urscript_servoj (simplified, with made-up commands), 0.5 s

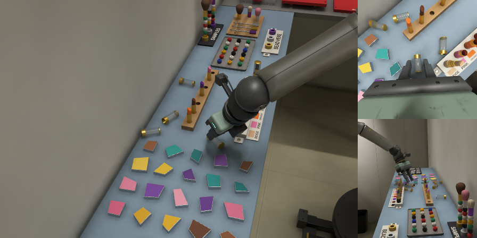R joints -50 57 -24 73 -12 44 -97, 648 305 46, 40 -30 -87, -60 -80 0, 32. Torso joints 494. Base. Camera 500 1000 689, 26 -72 -64, -95 -32 -3
servoj([-0.8667, 1.0008, -0.4275, 1.2787, -0.2127, 0.7692, -1.7007])
rq_move(180)
set_torso([0.494])
set_base([0.000, 0.000, 0.0000])

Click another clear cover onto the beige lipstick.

servoj([-0.8658, 1.0109, -0.4262, 1.2778, -0.2132, 0.7614, -1.6957])
